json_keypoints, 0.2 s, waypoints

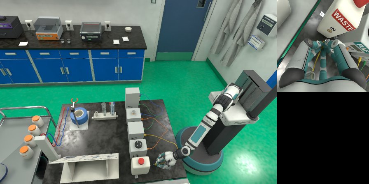R 727 401 90, 69 0 -72, -22 -95 -21, 10, tips 0 -14 146, 11 -4 145, 6 9 145, -7 12 146, -12 -6 146. Base. Camera 1031 849 1330, -14 -69 -71, -99 12 8
{"arm": {"points": [643.9, 401.1, 177.0, 730.0, 415.7, 93.3, 723.5, 387.3, 87.0], "thumb": [0.0, -14.1, 145.6], "index": [10.9, -4.3, 144.7], "middle": [6.3, 8.6, 145.3], "ring": [-7.1, 12.2, 145.7], "little": [-11.6, -5.6, 145.5]}, "base": [0.0, 0.0, 0.000]}

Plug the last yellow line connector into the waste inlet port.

{"arm": {"points": [653.0, 398.6, 174.7, 737.8, 409.5, 90.0, 733.7, 390.4, 85.7], "thumb": [0.0, -12.6, 145.4], "index": [10.6, -3.1, 144.3], "middle": [4.5, 6.0, 143.4], "ring": [-6.5, 9.1, 144.4], "little": [-10.0, -3.4, 144.6]}, "base": [0.1, 0.0, 0.000]}
